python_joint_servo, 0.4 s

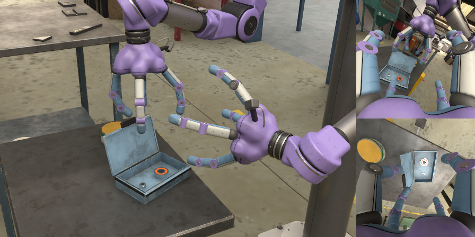R joints 32 3 78 61 -143 9, 650 -271 190, 0 4 -100, 67 74 3, 137, tips 0 -59 179, 96 0 179, 0 98 179, -34 0 179. L joints 21 -8 60 115 -96 92, 620 -87 225, 11 -99 2, -31 -1 95, 195, tips 0 110 179, 110 0 179, 0 -110 178, -110 0 179. Camera 1312 507 683, -64 -62 -45, -70 71 1
right.servo_j([0.560, 0.050, 1.367, 1.070, -2.494, 0.153])
right.gripper.move(0.137)
right.move_thumb(0.000, -0.059, 0.179)
right.move_index(0.096, 0.000, 0.179)
right.move_middle(0.000, 0.098, 0.179)
right.move_ring(-0.034, 0.000, 0.179)
left.servo_j([0.370, -0.133, 1.040, 2.003, -1.677, 1.605])
left.gripper.move(0.195)
left.move_thumb(0.000, 0.110, 0.179)
left.move_index(0.110, 0.000, 0.179)
left.move_middle(0.000, -0.110, 0.178)
left.move_ring(-0.110, 0.000, 0.179)

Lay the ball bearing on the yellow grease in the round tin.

right.servo_j([0.533, -0.034, 1.406, 1.000, -2.516, 0.185])
right.gripper.move(0.118)
right.move_thumb(0.000, -0.038, 0.179)
right.move_middle(-0.001, 0.097, 0.179)
right.move_ring(-0.032, 0.000, 0.179)
